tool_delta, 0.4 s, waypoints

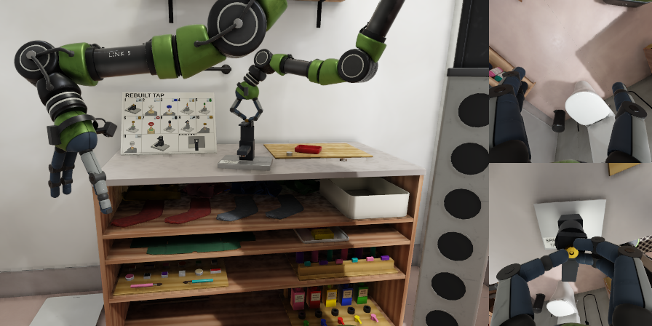R 12 173 1347, 1 100 0, 99 0 -13, 7, tips 0 -11 124, 12 13 131, -12 14 131. L -293 215 595, 0 100 0, 81 0 -58, 126, tips 0 75 145, 12 -74 147, -12 -74 147. Base. Camera 344, 0 24 97, 100 -1 0

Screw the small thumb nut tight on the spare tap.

R499500501501500426501t500497504i500497499m500497499 L500500500 B500500500
